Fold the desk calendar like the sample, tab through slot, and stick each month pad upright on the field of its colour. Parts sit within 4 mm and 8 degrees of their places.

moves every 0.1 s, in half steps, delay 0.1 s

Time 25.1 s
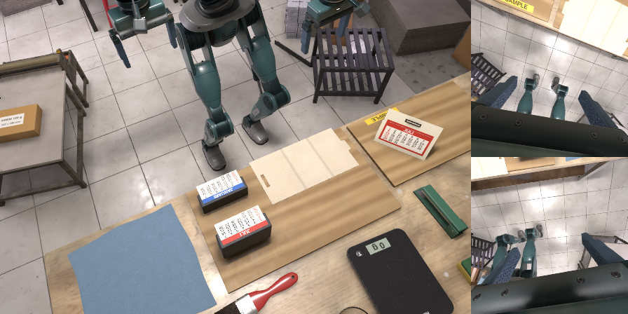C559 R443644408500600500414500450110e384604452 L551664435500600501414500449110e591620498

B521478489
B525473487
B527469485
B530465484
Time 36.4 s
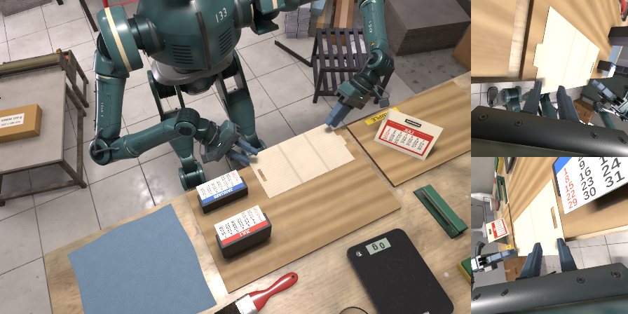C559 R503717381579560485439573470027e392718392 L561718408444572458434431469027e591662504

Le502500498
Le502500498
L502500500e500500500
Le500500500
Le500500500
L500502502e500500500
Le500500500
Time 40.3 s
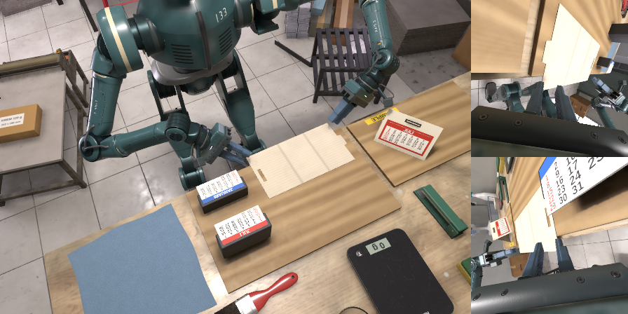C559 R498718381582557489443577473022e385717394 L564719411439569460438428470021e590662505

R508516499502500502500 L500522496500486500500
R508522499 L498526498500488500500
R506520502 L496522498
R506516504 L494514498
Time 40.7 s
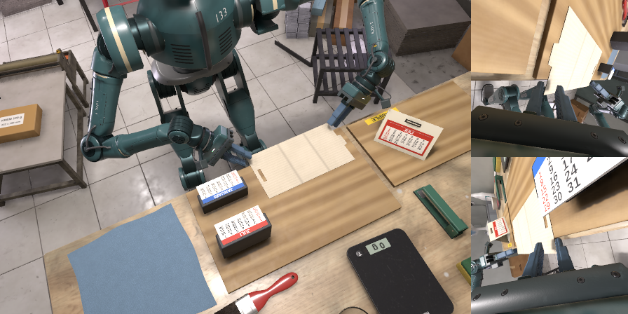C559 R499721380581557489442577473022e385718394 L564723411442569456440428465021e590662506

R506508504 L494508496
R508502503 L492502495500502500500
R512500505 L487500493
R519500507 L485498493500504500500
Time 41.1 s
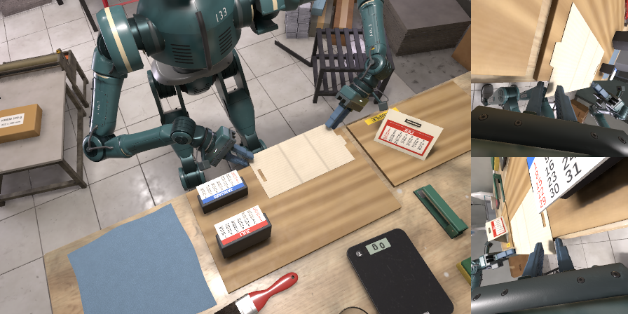C559 R501722381581557489442577473022e386719395 L562724410442569457440428466021e590662505

R519500507500498500497 L488496495500506500497
R510498505 L496494498
R502496502500500498497 L500494500500502502497
R498496500
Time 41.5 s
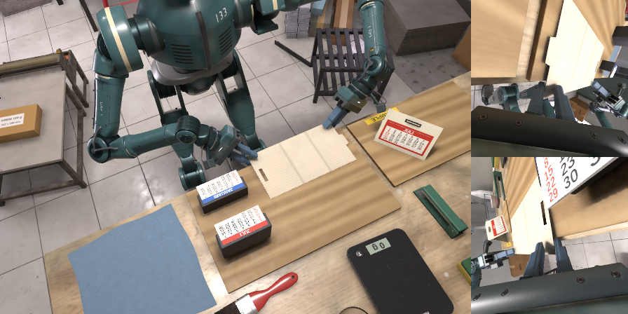C559 R503722382581557490442577473017e390720395 L561724409441569458439428467016e591663503

R498498500500500500497 L502500502500500500497
hold
R500500500500500500497 L500500500500500500497
hold
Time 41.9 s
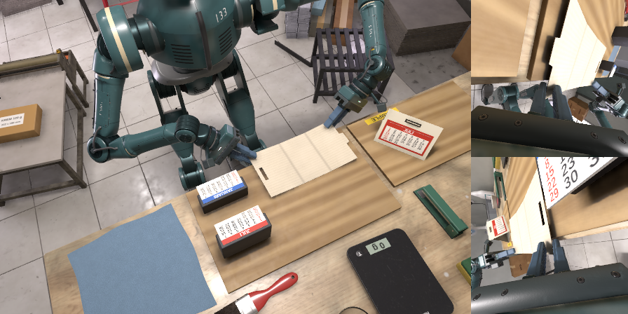C559 R503722382581557490442577473011e390720395 L561723409441569458439428468012e591663504

R500500500500500500497 L500500500500502500497
hold
hold
R502494500 L502496502502502498500
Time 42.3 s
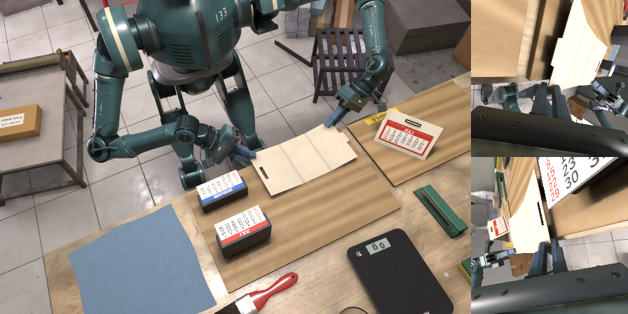C559 R503721382582556489443578473010e389720395 L561723409440568458439427468011e591662503

R504484500498502502500 L502486502502504498500
R508476501 L500476500500504498497
R510472501498502502497 L498472496
R512470501 L493468490
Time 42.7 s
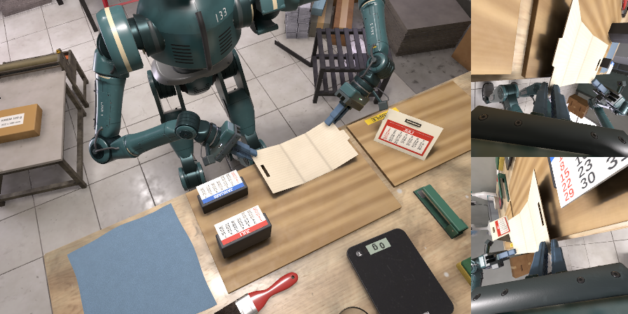C559 R504718383581557488442577473008e391720394 L561719409439568460438427470007e591662504

R516470501500500500500 L489466487502500498497
R520472501 L485468483507500487500
R524476498 L485474481514500471500
R524480496498500502497 L483476479523500456500
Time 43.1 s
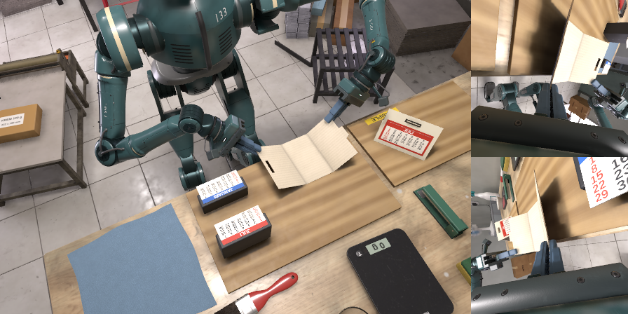C559 R508712383581557488442577473003e397718390 L558713406443573462434432468001e591662502

R524484496498500504500 L482480477527500448500
R522492495497500508500 L484486473528498444500
R520494495497500508500 L482490473528498444500e508488379
R518498493 L480494471528498442500
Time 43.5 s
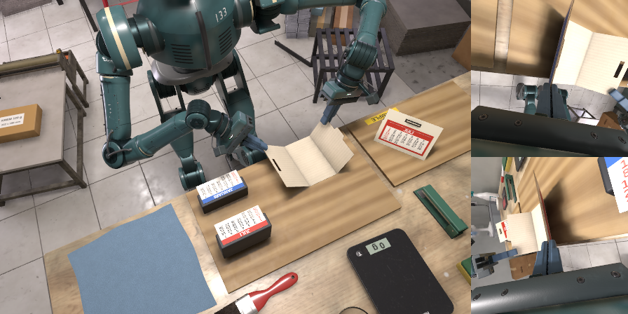C559 R512708382580559487440575472001e404716387 L554708402474594478415467459001e594662488

R515502491 L478498471528498442500
R512502493 L478504475526498446500
R510502495 L478508477525500452519
R508502495 L481512481523500458500e459476395
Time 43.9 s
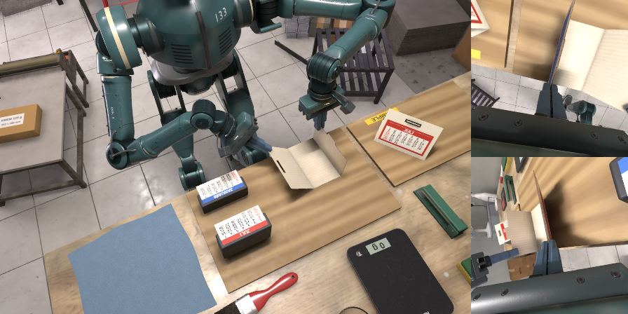C559 R515708380579560487439574472000e408715385 L550707397513599496410510457001e591658460

R506502496e508502501 L481512485520500465527e456466411
Re506504504 L485504491512500473500e464468438
L490504495507500485500e478478465
R502500500498500504500 L494504494497500508500e500484504
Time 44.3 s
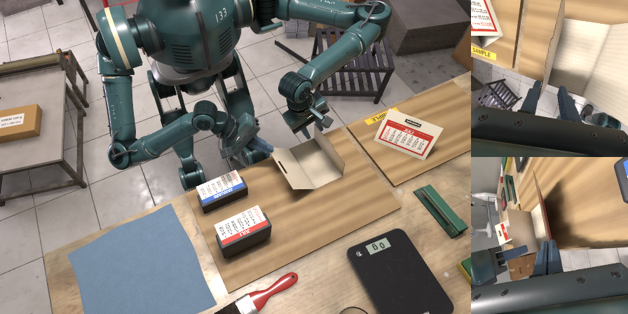C559 R516708380579560487439574472001e409715386 L547708394536593507416536460031e583653442

R504498500496500506500 L493506490484500531500
R506496502495500510500 L491504491475500548500
R510492503493500517500 L489504493472500554500
R517488507490500525500 L488500495470500558500
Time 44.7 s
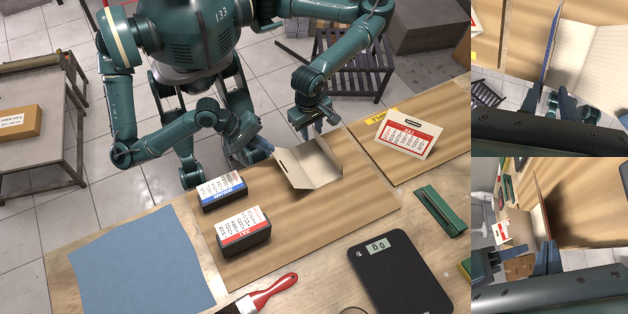C559 R516707380576563486436570470001e411714384 L545709392513599496410510457031e586653448

R523484510486502533500 L492498497468500562500
R527482512483502539500 L496496498466500564500
R531482514481500543500 L500496500466500564500
R533486516481500543500e592402474 L502496500468496566500
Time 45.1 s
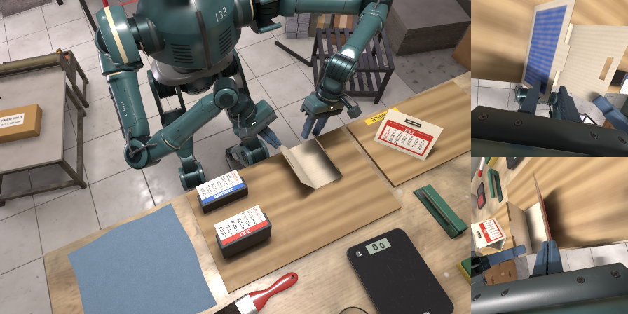C559 R521703382559578477421549464001e426704378 L543709392470592474417461460031e593660470

R533488516481500543500e585388478 L506498500473490568500
R531492514483500541500e578394493 L508500501477488570500
R529496512485502537500e571412509 L510502501481488567500
R523498510488502529500e555432514 L512506501486490553500
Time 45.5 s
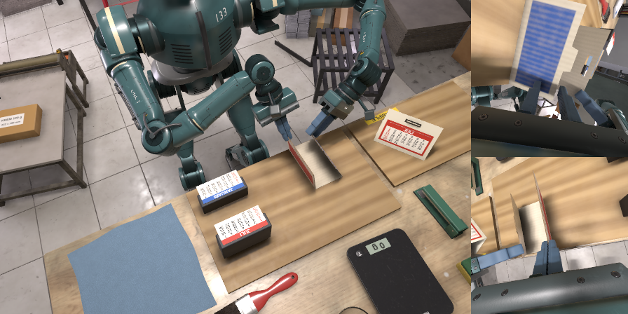C559 R528701385533588466411518459001e444682375 L544708392434561455450420465031e594665489

R517500509491500521500e539448513 L514508503491492539500
R514502505493500517513e533458514 L512512505496494526500e495522510
R512502505495500514500e527466514 L512518505e496520506
R508502503497500512521e521472511 L511526507500502496500e496516504
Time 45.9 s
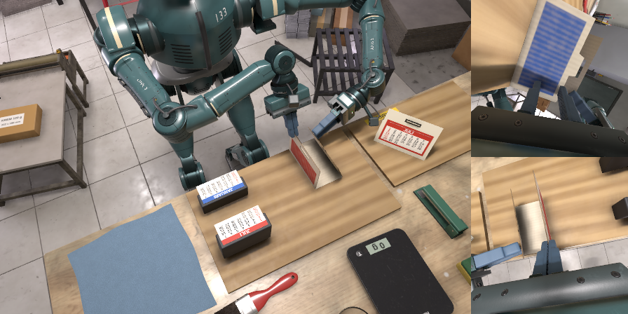C559 R531700387519589459409501459005e454670378 L548710393424539448474409468031e593668494

R508498503497500508500e515474509 L506522506498508472500
R508500503500500502514e510476505 L502518506497510460500
R512504505513500487500e487486489 L500508502498508472500
R512506505526498472512e460506471
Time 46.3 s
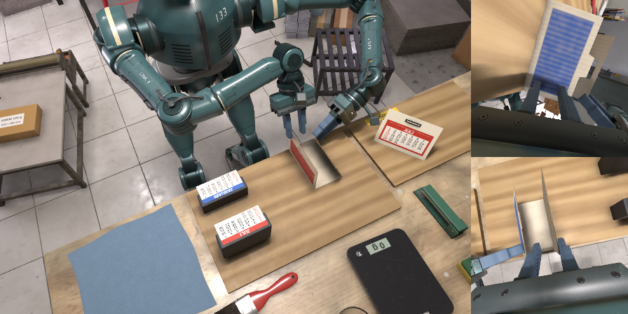C559 R533701388515590459409497459032e458664380 L549715394430552451456415471031e592670494

R515508507536496463500e450534467
R517508509539496461507e442556470
R519508509541494457500e438568476 L500500500
R519508507541492457500e437572482
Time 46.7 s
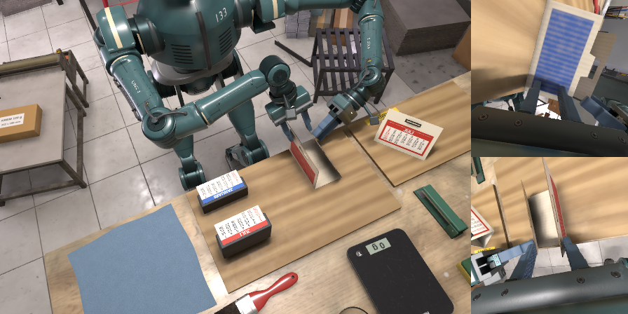C559 R536702389539590483413530461048e448670374 L549715394430553452455415472031e593670494

R517506507539488457500e437574490
R514506505535488459500e444574500
R508506501528490466500
R504504502518494477500
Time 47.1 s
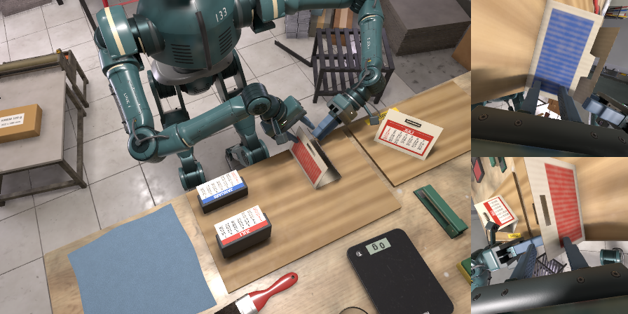C559 R539703390565575510430564468048e435685372 L549715394430553452455415472031e593670494

R502502502509498487500
hold
hold
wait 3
R502500500500498500500 L500502504
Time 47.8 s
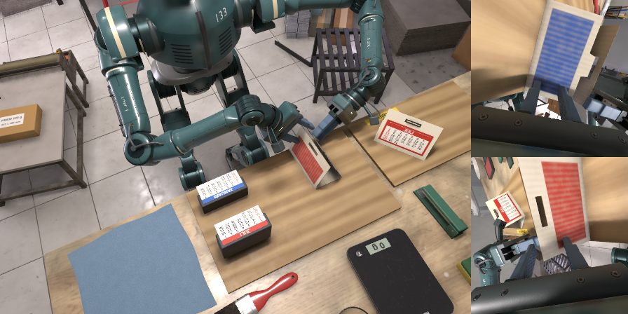C559 R540704391571569515436571471048e431691372 L549715394430553452455415472031e593670494

R502502502
hold
hold
R500500500
L500502500
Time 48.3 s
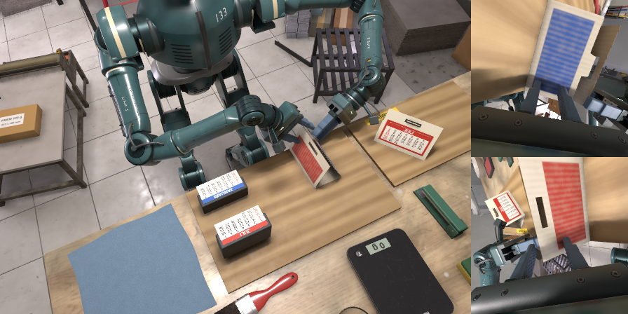C559 R540704391570569516437571470048e431691373 L549715395430553452455415472031e592669494

R502500500 L498504498
R504502502 L496504496
R506502502 L496504498
R504504502
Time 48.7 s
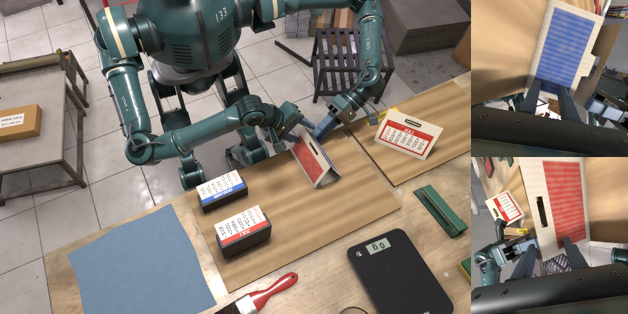C559 R540704391570569516437571470048e431691373 L548716394430553452455415471031e593670494

R502502502 L498500500
hold
hold
hold
R504502502 L500500500
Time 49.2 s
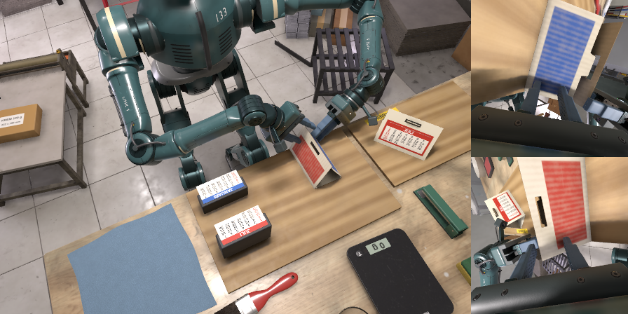C559 R541704391570569516437571470048e432691373 L548716394430553452455415471031e593670494

R508504503 L502500500
R510506503
R510506503
R508506503
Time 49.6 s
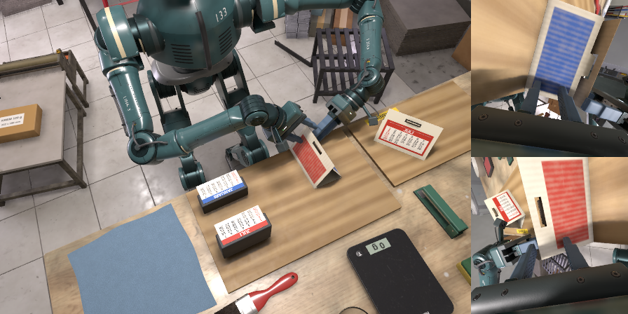C559 R542705392570569516437571470048e433691373 L548716394430553452455415472031e593670494

R508506503 L502500500
hold
R504504502
hold
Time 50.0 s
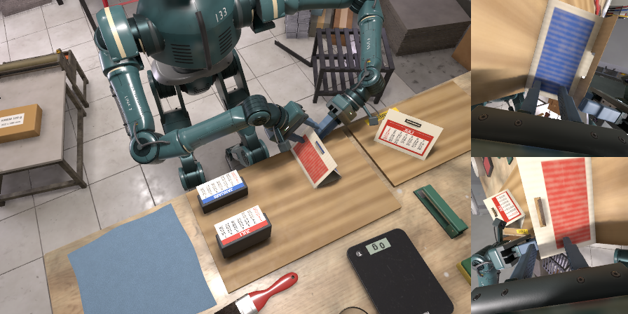C559 R544706392570569516437571470048e434691374 L549716394430553452455415472031e593670494

L500500502
hold
L500500500
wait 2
R479484493504508504500
R455466483507516510500 L504496502500498498500
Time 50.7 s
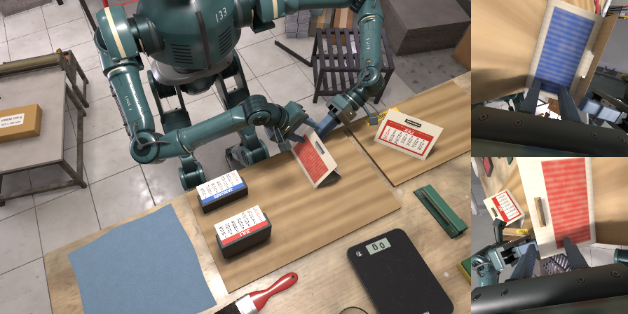C559 R544706392570569516437571470048e434691374 L549716395430553452455415471031e592670494

R435454460507522510500 L519480511506492498500
R424456445507522510497 L535460516514484497507
R419460435507520512500 L532438500520476495500
R419460431507520512500e445476482 L515420479524472494505
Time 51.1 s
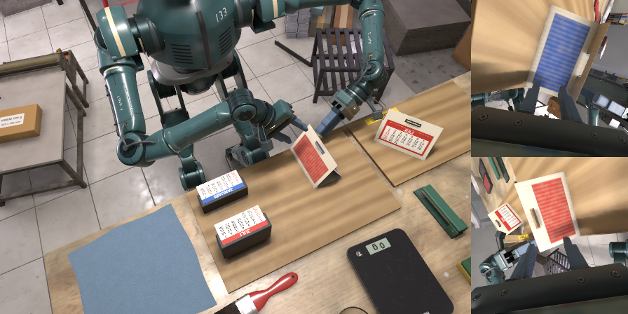C559 R532698385567573510429568483048e426687369 L552712396434556450456417465038e592667497

R419464431507522512500 L498418466524470494500
R419468429507522514500 L485426461524468494504
R421474427507526516500 L471444460524468494500
R423482423509528515503 L457460459524468496503
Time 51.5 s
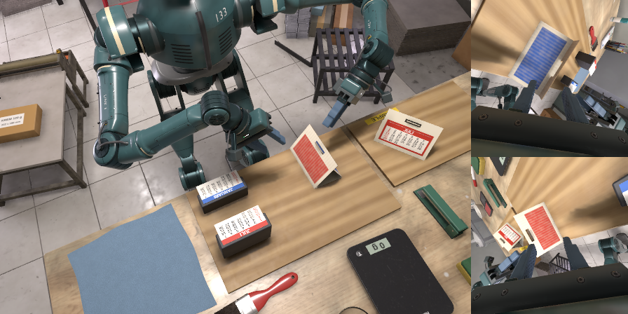C559 R514690371562578503422562497046e414682366 L553696390448568448461427443047e593665493

R425490423511532515500 L439480460526468496500
R427496425511532517503 L427492459526468494503e497492396
R429496427509532517500 L419500459524468494500
R431498429509532517500 L419502461524468494503
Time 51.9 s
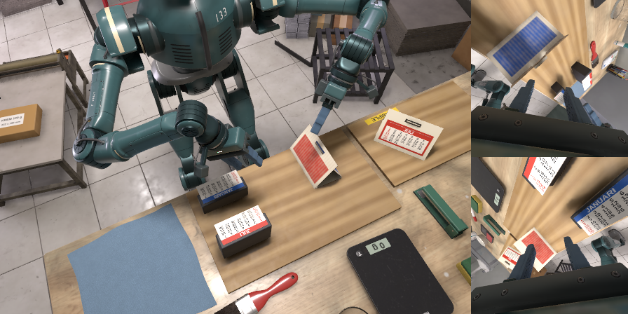C559 R498688355552585497417552520052e404677365 L541690382462579452473441424053e593665474

R429496429509532517500 L417504462524468496500
R429498429509532517504 L417504460524468496503
R429498429509532517500 L415504462524468496500
R429498429511532517500 L417504464524470494500
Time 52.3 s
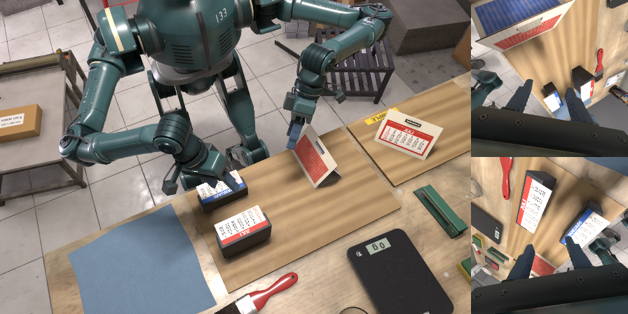C559 R484687340540591492418539542056e398672365 L524691374476588460489456411059e587661449

R429496429511532517500 L417504464524470494500
R429498429509532517505 L415506464524470494504
R429498431509532517500 L413512462524470494500
R429496431509532517500e502462498 L411520462524470494500
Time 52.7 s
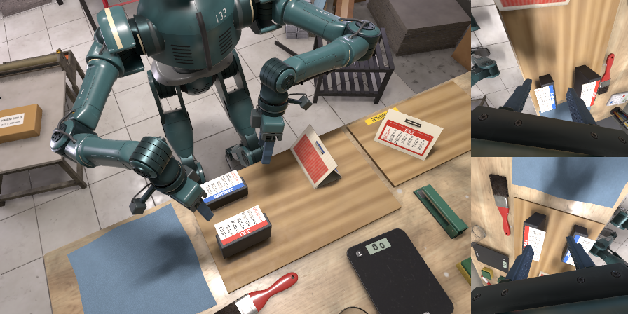C559 R469687325526596492427525563061e396667364 L507692366489595472508473404063e571656426

R431496431509532517500e510458495 L411532462524470494500
R435496436509530517500 L411540464524470496500
R453498457509530517500 L419548465522472496500
R474498478507530518503 L432550471518476495500
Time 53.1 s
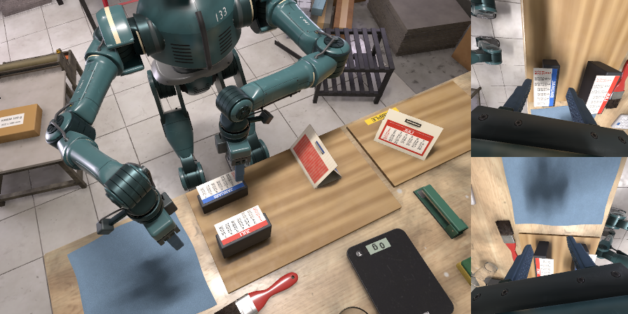C559 R454686311513599495441511580061e398659364 L488698358497599488529489405063e548654411

R489500493507528516500e524472500 L459550483512484497500
R496500498507522512500e520472501 L483546493506490500500
R498498500503514508500 L500528498502496500500
L500510500
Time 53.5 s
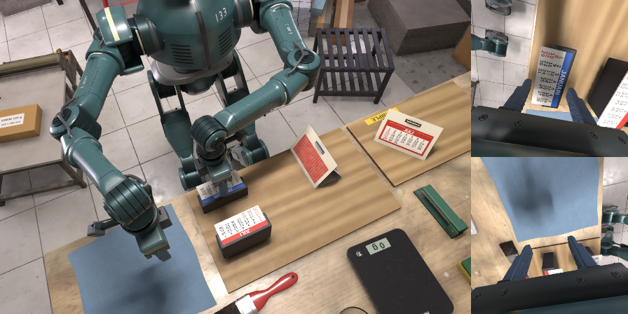C559 R450686308501600500457501590064e404654363 L479708354501600498541498409063e533658406

hold
hold
hold
hold
L504506504
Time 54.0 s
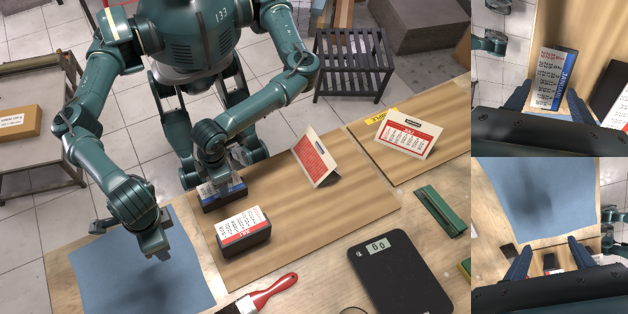C559 R450686308500600500459500591064e404653363 L479709354501600498541498409063e533659406

L506512506
L506516504
L502514502
L500512500
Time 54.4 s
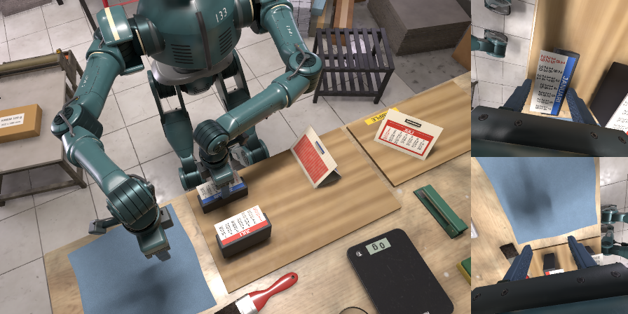C559 R450686308500600500459500591064e404653363 L480712355501600498541498409063e535660406

L500510500
hold
L500504500
L500504500500500502497
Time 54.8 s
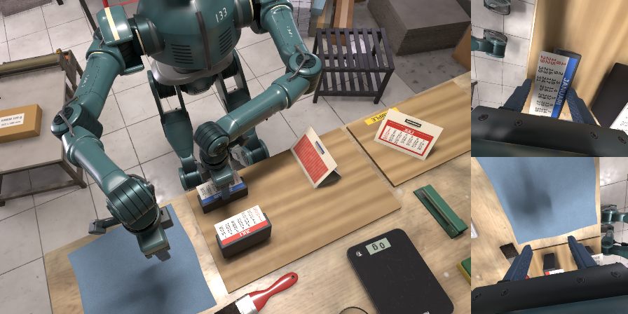C559 R450686308500600500459500591064e404653363 L480713355501600498541497409063e535661406

L500504500502500502496
hold
L498504502502500500497
hold
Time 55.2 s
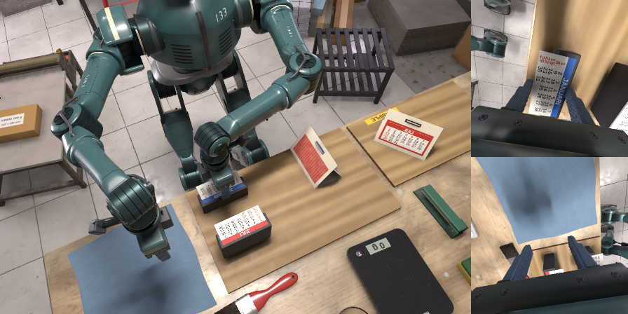C559 R450686308500600500459500591064e404653363 L480713355501600498541498409056e535661406

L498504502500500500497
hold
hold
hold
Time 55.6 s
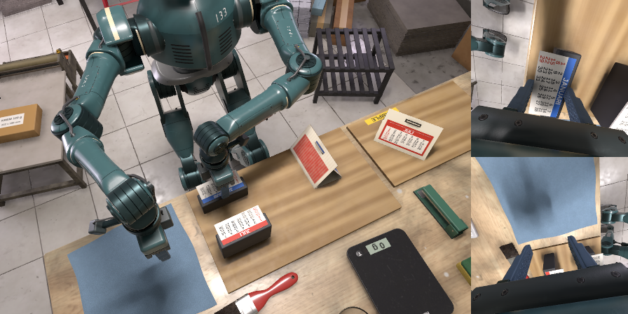C559 R450686308500600500459500591064e404653363 L480713355501600497541497409055e535661406

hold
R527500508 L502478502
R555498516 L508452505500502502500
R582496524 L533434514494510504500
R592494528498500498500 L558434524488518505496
